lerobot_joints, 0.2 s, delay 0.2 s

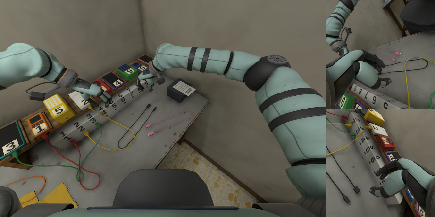R joints 93 31 -77 81 111 -57 9, 515 82 157, 0 0 -100, 29 96 0, 30, tips 13 18 104, 20 60 105, 5 61 105. L joints 67 92 -57 119 145 -70 -31, 389 243 196, 0 0 -100, -7 100 0, 25, tips 13 -21 104, 20 -59 105, 5 -59 105. Torso joints 266. Base. Head 0 48. Camera 124 2 533, 59 0 -81, 0 -100 0
{"right_j1.pos": 93.2, "right_j2.pos": 30.9, "right_j3.pos": -77.2, "right_j4.pos": 80.6, "right_j5.pos": 110.9, "right_j6.pos": -57.2, "right_j7.pos": 9.0, "right_grip.pos": 37, "right_thumb_x.pos": 12.9, "right_thumb_y.pos": 18.1, "right_thumb_z.pos": 104.3, "right_index_x.pos": 20.2, "right_index_y.pos": 60.3, "right_index_z.pos": 105.5, "right_middle_x.pos": 5.2, "right_middle_y.pos": 60.8, "right_middle_z.pos": 105.3, "left_j1.pos": 66.7, "left_j2.pos": 92.1, "left_j3.pos": -57.2, "left_j4.pos": 118.9, "left_j5.pos": 145.3, "left_j6.pos": -70.0, "left_j7.pos": -31.3, "left_grip.pos": 31, "left_thumb_x.pos": 12.6, "left_thumb_y.pos": -20.6, "left_thumb_z.pos": 104.0, "left_index_x.pos": 20.5, "left_index_y.pos": -58.6, "left_index_z.pos": 105.1, "left_middle_x.pos": 5.2, "left_middle_y.pos": -58.5, "left_middle_z.pos": 105.0, "t1.pos": 265.7, "forward.pos": 0.0, "left.pos": 0.0, "turn_left.pos": 0.0, "pan.pos": -0.1, "tilt.pos": 48.1}

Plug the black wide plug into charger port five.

{"right_j1.pos": 90.2, "right_j2.pos": 27.1, "right_j3.pos": -83.3, "right_j4.pos": 77.3, "right_j5.pos": 95.9, "right_j6.pos": -48.8, "right_j7.pos": 23.0, "right_grip.pos": 37, "right_thumb_x.pos": 13.0, "right_thumb_y.pos": 18.0, "right_thumb_z.pos": 104.3, "right_index_x.pos": 20.2, "right_index_y.pos": 60.3, "right_index_z.pos": 105.5, "right_middle_x.pos": 5.1, "right_middle_y.pos": 60.9, "right_middle_z.pos": 105.3, "left_j1.pos": 66.1, "left_j2.pos": 87.2, "left_j3.pos": -57.5, "left_j4.pos": 111.1, "left_j5.pos": 150.4, "left_j6.pos": -79.4, "left_j7.pos": -40.2, "left_grip.pos": 32, "left_thumb_x.pos": 12.2, "left_thumb_y.pos": -20.0, "left_thumb_z.pos": 104.0, "left_index_x.pos": 19.5, "left_index_y.pos": -58.7, "left_index_z.pos": 105.1, "left_middle_x.pos": 5.2, "left_middle_y.pos": -58.9, "left_middle_z.pos": 105.1, "t1.pos": 265.7, "forward.pos": 0.0, "left.pos": -0.1, "turn_left.pos": 0.0, "pan.pos": -0.1, "tilt.pos": 48.0}
